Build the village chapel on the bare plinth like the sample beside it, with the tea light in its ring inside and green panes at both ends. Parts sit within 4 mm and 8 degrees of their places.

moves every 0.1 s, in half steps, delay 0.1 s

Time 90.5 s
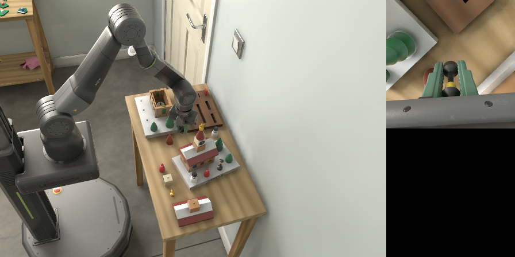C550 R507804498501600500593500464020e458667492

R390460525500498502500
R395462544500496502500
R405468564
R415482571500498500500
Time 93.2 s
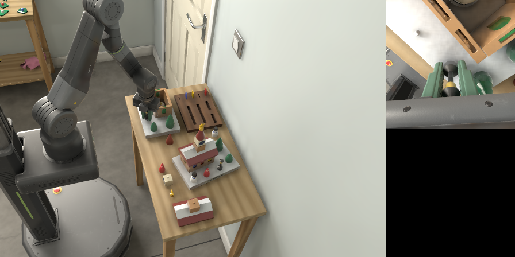C550 R473810517500600500594500467020e443665509

R500514500
R500510498
R500504498
hold
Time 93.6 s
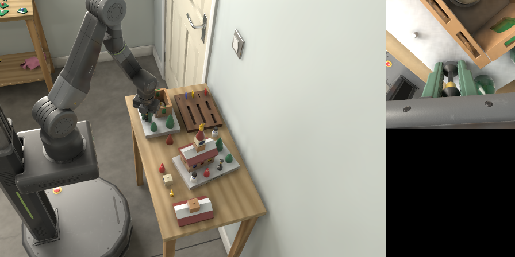C550 R473813517500600500594500467020e444667511

hold
R498498498500498500513
hold
hold
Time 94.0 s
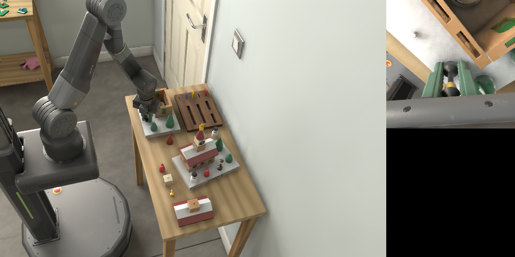C550 R473813517500600500595500468020e444666511

hold
hold
hold
R500494498
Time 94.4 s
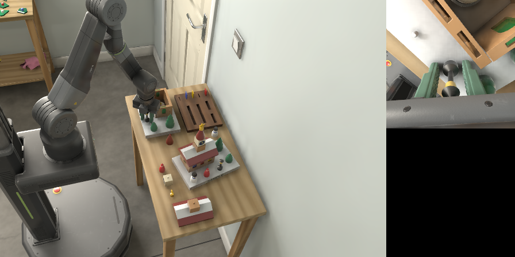C550 R473813517500600500595500468033e444666511

R500468498
R500438500
R498406498500502500500
R500388494500502500509
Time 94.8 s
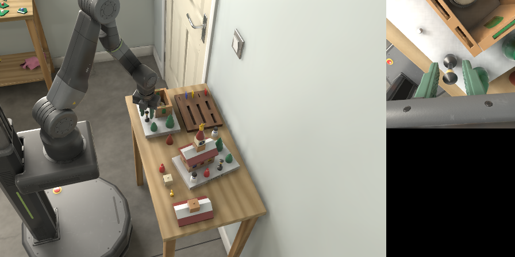C550 R473800517500600500594500467033e436658503

R506398471500506500500
R516426445500510500500
R528470416500514502500
R534510393500518502500
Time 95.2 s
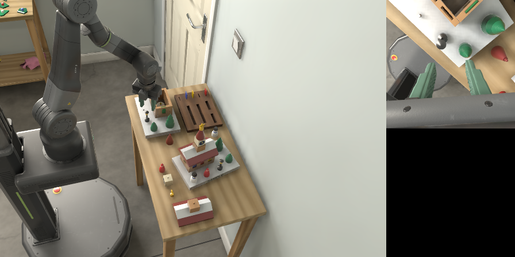C550 R476784509501600500593500462042e427650490

R537534385498520500500
R535542383498520498500
R535544383500520498500
R535544383500520500500
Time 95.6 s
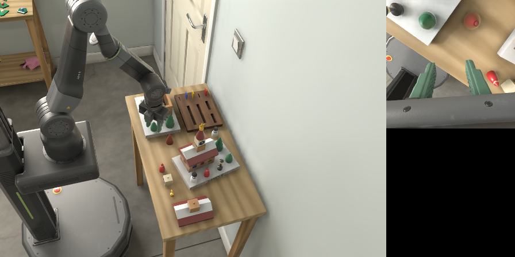C550 R485792481500600501585500447042e440653480

R535544387498518500500
R534544393498514500500
R525536412498510498500
R519524436498506498500
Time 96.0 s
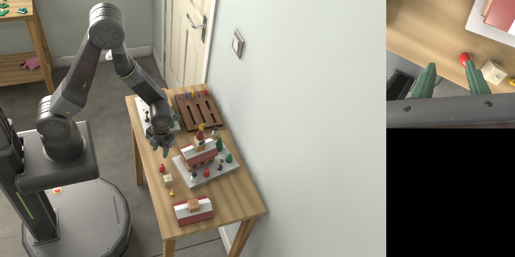C550 R492801458500600501578501438042e454659470

R509512467
hold
R498500500
hold
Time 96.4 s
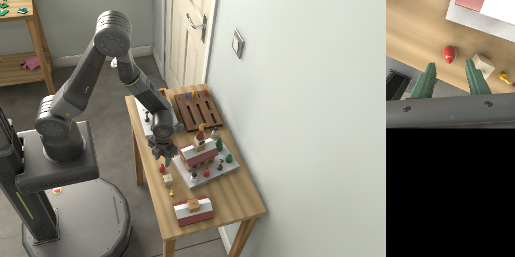C550 R494803454500600500578500437042e456661467

R498500500
hold
hold
R498500502
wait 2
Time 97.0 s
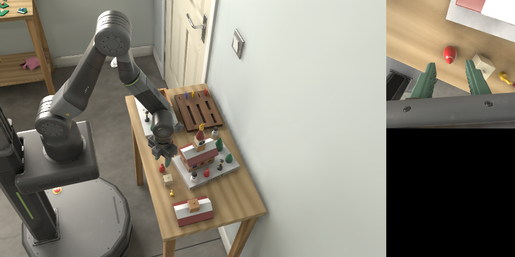C550 R494803454500600500578500437042e456661468

hold
R496522500
R496546500
R498556500
R498554500
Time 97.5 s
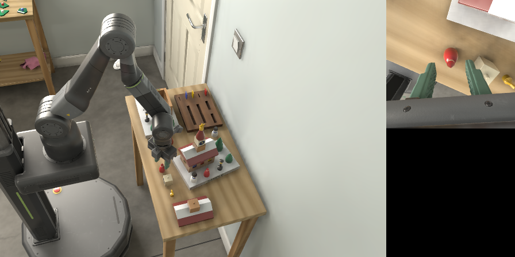C550 R493810454500600500578500437042e464666468

R498542500
R498528500500500500476
R498512500
hold
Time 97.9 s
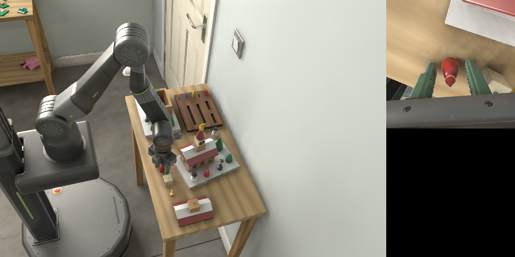C550 R493818454500600500578500437042e470671469

hold
hold
hold
R496494502500500500492
R491472511
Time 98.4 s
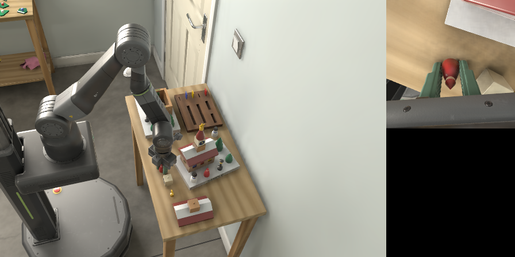C550 R493818454500600500578500437024e469671469

R482448523
R462438551500502500500
R444442579500504500500
R435450597
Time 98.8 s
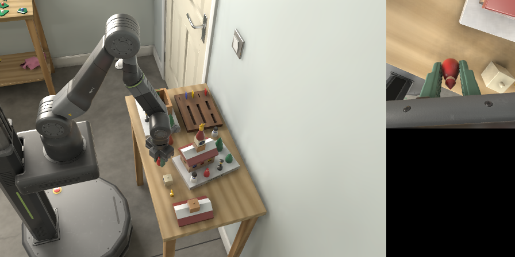C550 R489809460500600500577500436024e460664472

R436456603500504500500
R440460607
R448460610502504500500
R459460616502504502500
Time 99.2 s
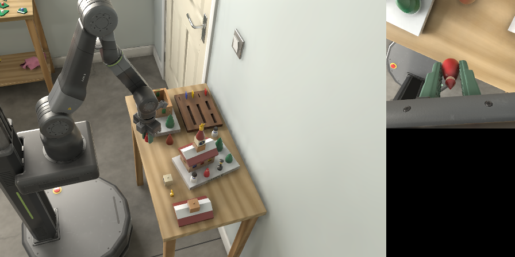C550 R474798485501600499575499434024e436653487

R469460619502504502500
R481462622502506502500
R491466623
R497486621502504500500
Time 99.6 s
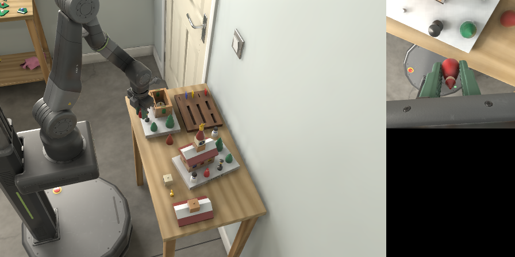C550 R468790511500600499573499431024e425651493

R499512610
R500552576502502500500
R501584542502502500500
R503586516
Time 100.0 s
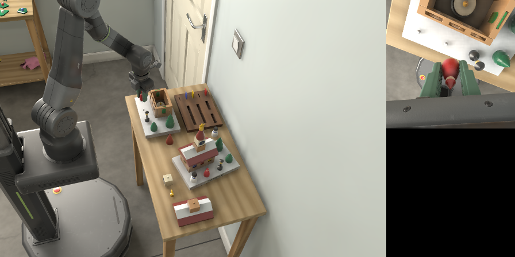C550 R468796531500600500571500430024e430659509

R502568504
R500536498
hold
hold
